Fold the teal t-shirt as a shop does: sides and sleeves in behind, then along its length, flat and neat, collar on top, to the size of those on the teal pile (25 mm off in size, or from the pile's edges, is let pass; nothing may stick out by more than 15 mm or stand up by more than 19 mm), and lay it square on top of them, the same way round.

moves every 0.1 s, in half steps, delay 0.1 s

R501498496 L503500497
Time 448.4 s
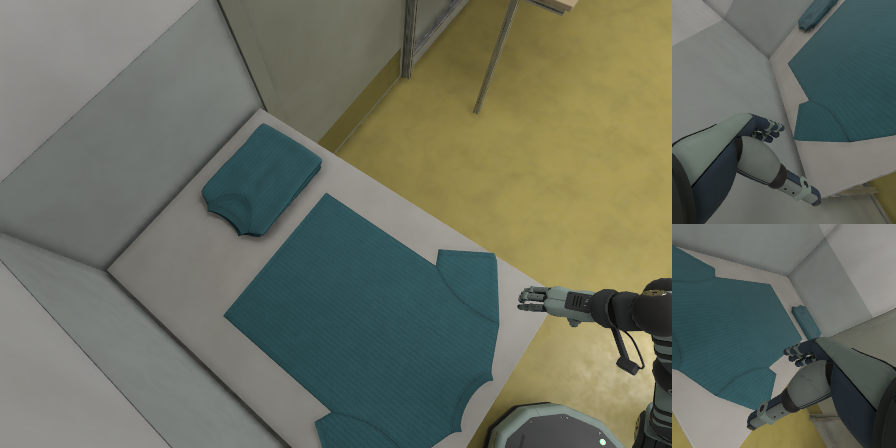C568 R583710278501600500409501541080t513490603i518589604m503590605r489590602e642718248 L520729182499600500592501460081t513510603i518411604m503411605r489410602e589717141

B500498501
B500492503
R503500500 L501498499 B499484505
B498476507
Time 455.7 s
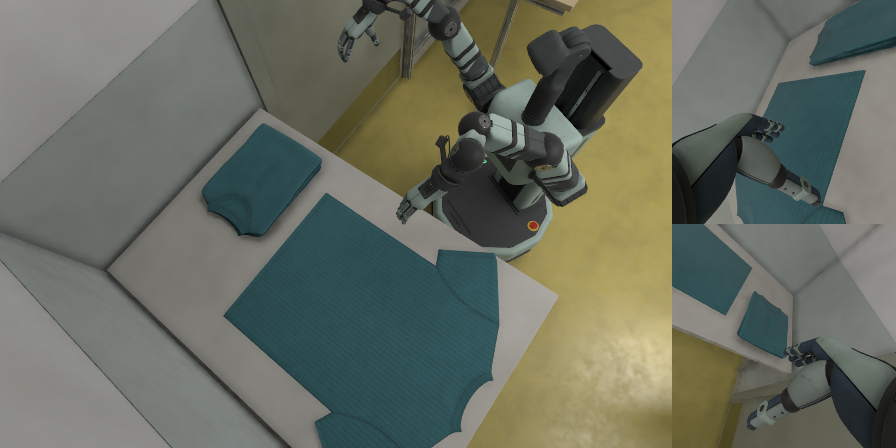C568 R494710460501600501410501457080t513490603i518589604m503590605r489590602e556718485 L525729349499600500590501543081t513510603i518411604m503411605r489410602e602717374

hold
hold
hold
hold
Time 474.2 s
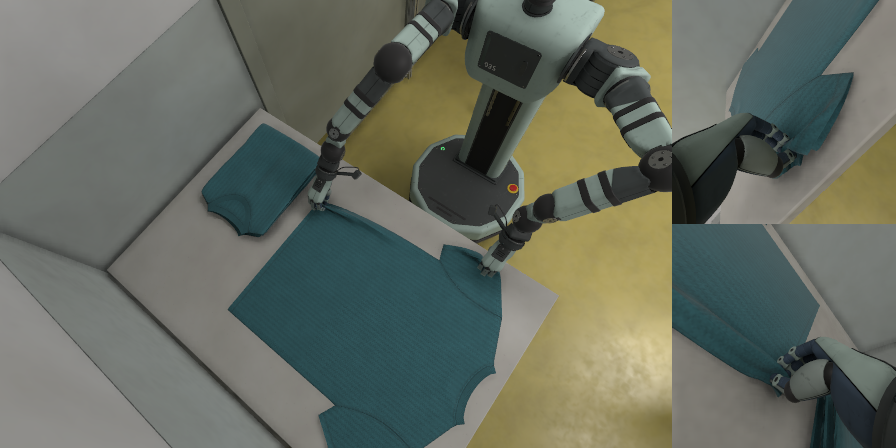C568 R458784379499600499438499422001t515537602i519550605m503550605r489546602e514686424 L576784323500600500563500577000t514462601i517450605m504452604r490454602e643686344

R509480511 L509480511i499516494
R509476511i497485494r500499500 L509476511
R507478510501500499500 L507478510m500506497
R504484507i498484494 L504484507t503480490i501517493r500501500
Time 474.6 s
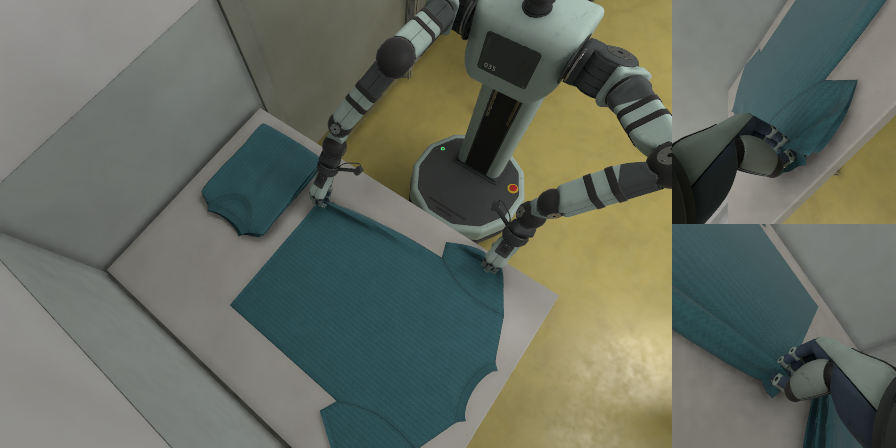C568 R460780381500600500437500422000t514537602i518550605m503550605r489545602e516682424 L578780325500600500563500577000t513462601i515450605m504452604r490455602e645684344

R503490506t502520489 L501490504499498499500m500506497
Ri500483493m501492497
Rt502521489r500499500 Lm500507497
Lt503480489
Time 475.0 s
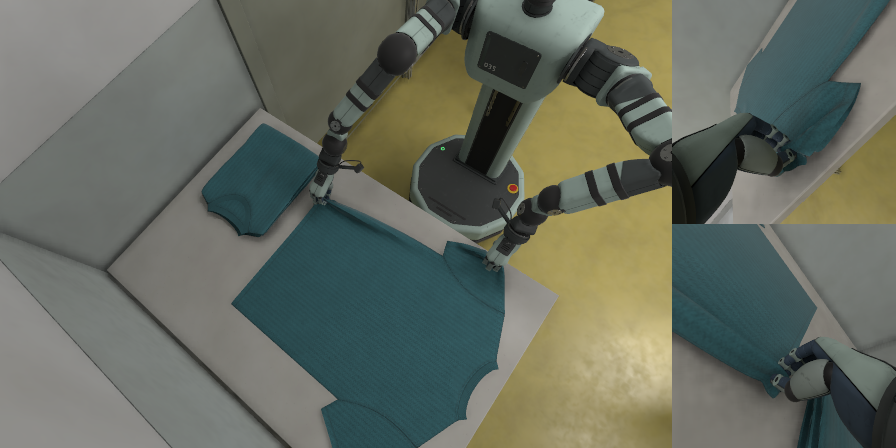C568 R460778382501600501437501422000t514537602i517550605m504550605r489545602e517680424 L578778325501600500562500578000t513461602i516450605m503452604r490456602e645682345

hold
Rm500492496
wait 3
R504498507 L506498508501500499500
R509498511 L510498513
R512498517 L513498515504500499500
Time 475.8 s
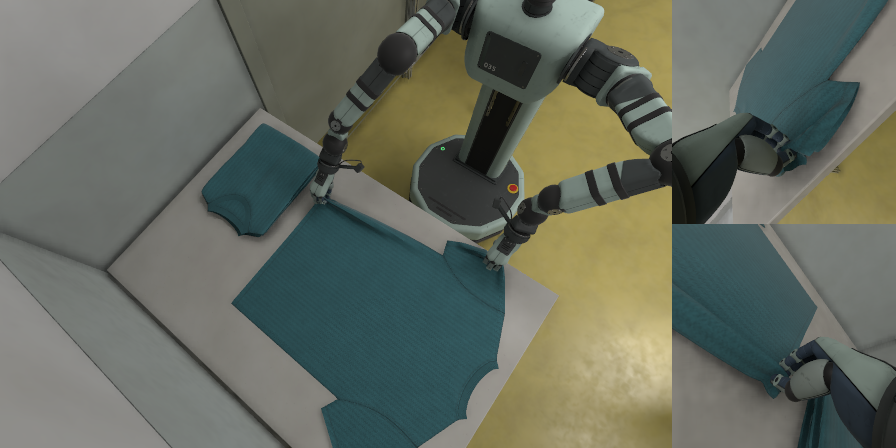C568 R461778382501600501437501422000t513537602i516550605m504549605r489544602e517679424 L579778326501600501563499578000t513461602i516450605m503452604r490456602e645682345

R513498518 L513498518
R513498518 L515498520503500497500
R516500521 L516498521504500496500
R517500525 L519498524504500496500
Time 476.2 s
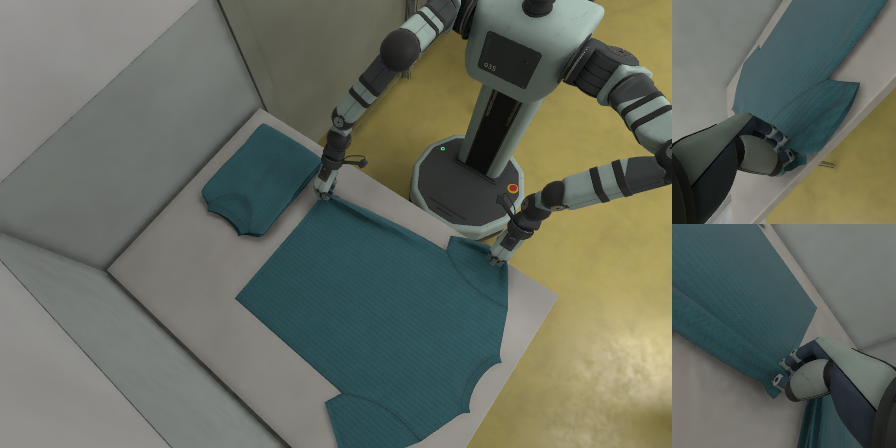C568 R463778386501600501437501422000t513537602i516550605m504549605r489544602e518677424 L582778330503600503563496578000t513461602i516450605m503452604r490456602e647681345

R520498528 L522498526504500496500
R523498531 L525498532507500496500
R526500533 L526498533507500496500
R526498533 L526500533506500494500
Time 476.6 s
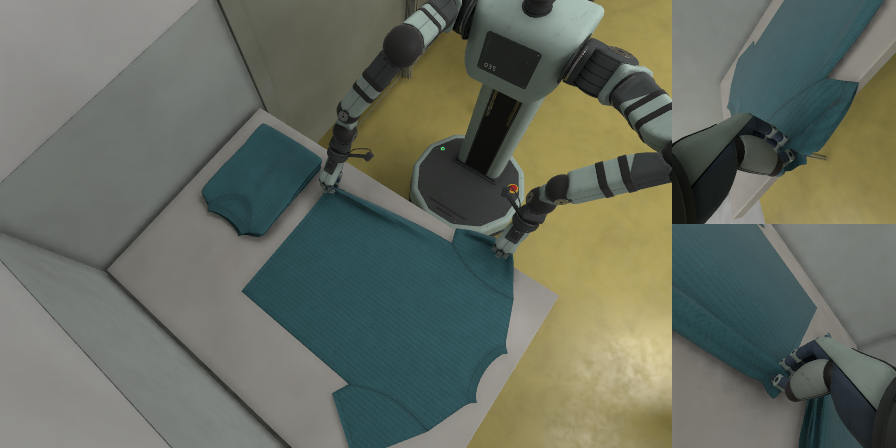C568 R468778392501600501437501422000t513537602i516550605m504549605r489544602e520674424 L587778336506600508562490578000t513461602i516450605m503452604r490456602e650680346

R526498533 L528500535506500494500e513502501
R526500536 L529498536508500494500
R526500536 L529498536508500494500
R526500536 L528498535506500494500
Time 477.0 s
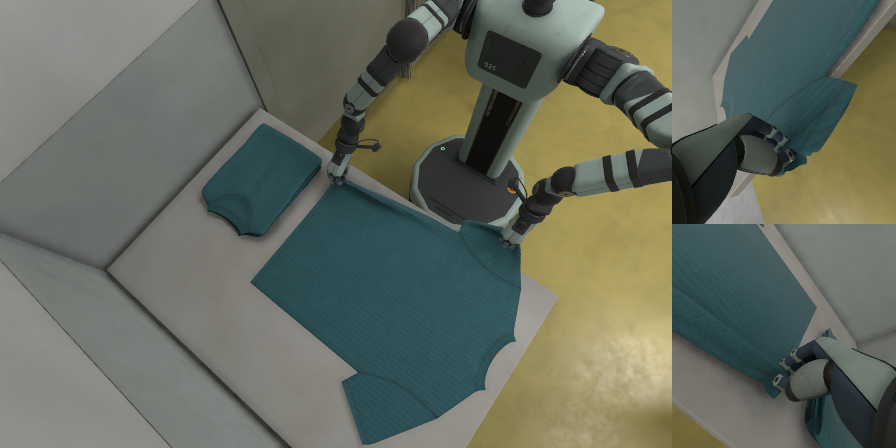C568 R474778399501600501437501422000t513537602i516550605m504549605r489544602e522671425 L593778343510599513562484577000t513461602i516450605m503452604r490456602e654680347

R525498535 L525498532506500494500
R522498532e493484513 L523498531507500496500
R520500528e489486514 L522500529507500496500
R519500524499500501500e495492509 L519500526504500496500
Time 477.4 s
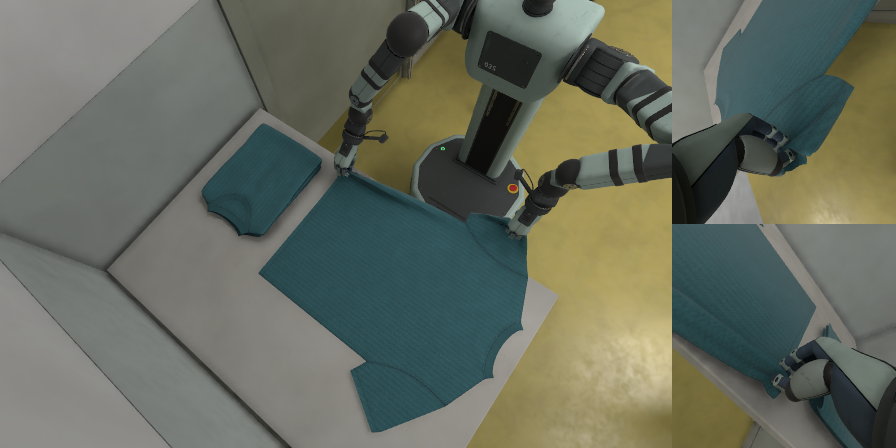C568 R479778406501600501437501422000t513537602i516550605m504549605r489544602e522668426 L598778350513597518561478576000t513461602i516450605m503452604r490456602e656679347

R516498524 L516498524504500496500
R515498520 L516498521
R513500518 L514498517503500497500
R512500517 L513498515503500497500
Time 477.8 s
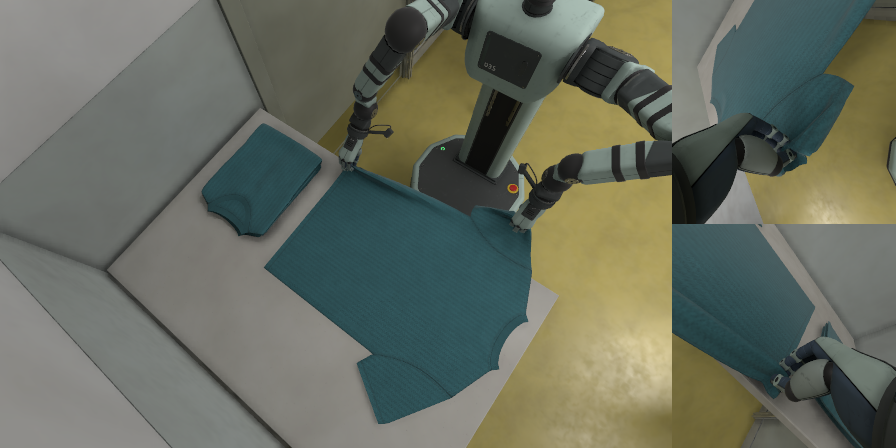C568 R483778410500600500437500422000t513537602i516550605m504549605r489544602e521666428 L602778355516597520561474575000t513461602i516450605m503452604r490456602e657679348

R509500514 L509500514503500497500
R504498510 L504500510
hold
hold
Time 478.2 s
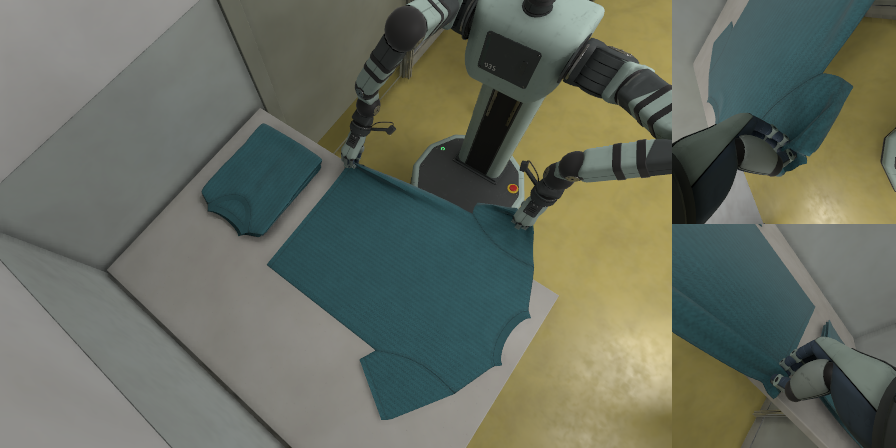C568 R485778412500600500437500422000t513537602i516550605m504549605r489544602e521666428 L604778357517596522560472575000t513461602i516450605m503452604r490456602e658678348

L501498501
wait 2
R500498500501500499500 L500490503
R500496500 L500484503499500501500
R499494501503498500500 L500480500
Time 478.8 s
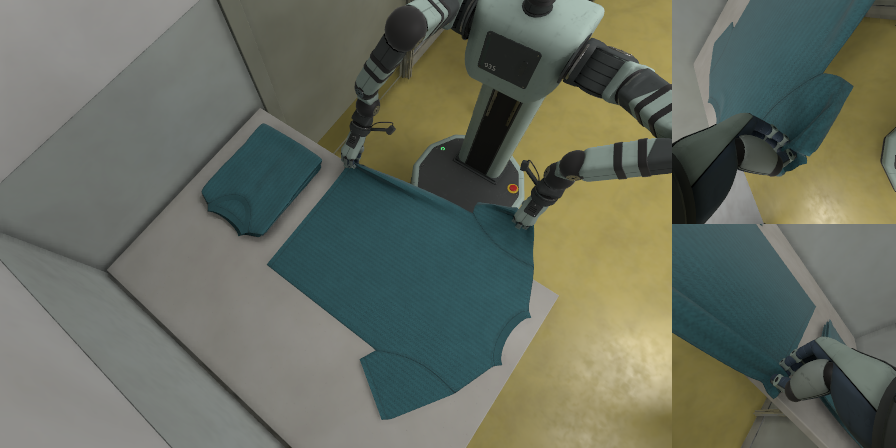C568 R485778412501600501437501422000t513537602i516550605m504549605r489544602e521666428 L604777357517596522560472575000t513461602i516450605m503452604r490456602e658678348

R500494503504498499500 L499478499
R500494503503500497500 L499476499
R499494501503500497500 L497476497
R497494500504500496500 L494474497499500501500
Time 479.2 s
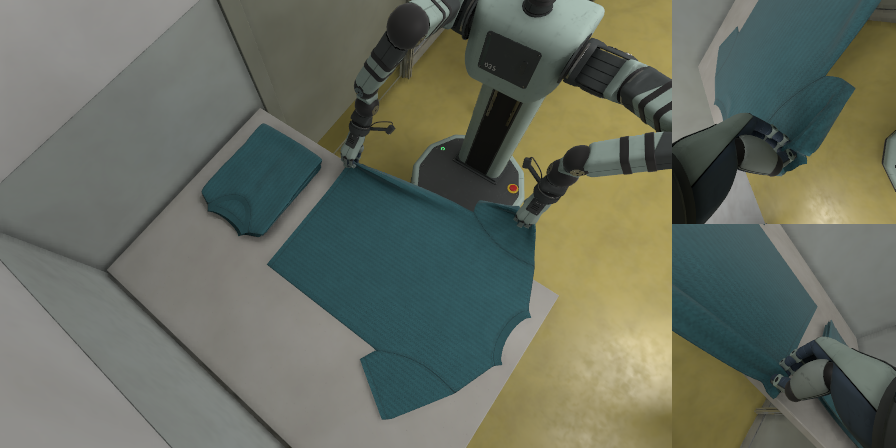C568 R485777412502600503438504422000t513537602i516550605m504549605r489544602e522665428 L603773356517596522560473575000t513461602i516450605m503452604r490456602e660675350

R497494500504500496500 L493470493
R497492497506500497500 L491466489
R496490496507500496500 L488464486
R496490496507500493500 L484462482497500500500e497484506
